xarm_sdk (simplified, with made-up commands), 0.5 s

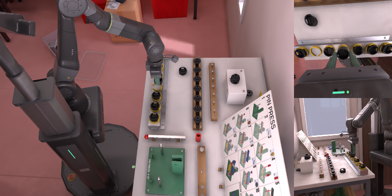R 70 -431 104, 0 0 -100, -98 19 0, 38. Base. Camera -758 -384 1155, 57 1 -82, -13 -99 -11
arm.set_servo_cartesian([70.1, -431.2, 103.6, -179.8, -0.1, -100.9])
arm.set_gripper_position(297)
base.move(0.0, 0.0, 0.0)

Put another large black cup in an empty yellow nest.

arm.set_servo_cartesian([70.6, -420.5, 84.7, -179.8, 0.0, -112.0])
arm.set_gripper_position(0)
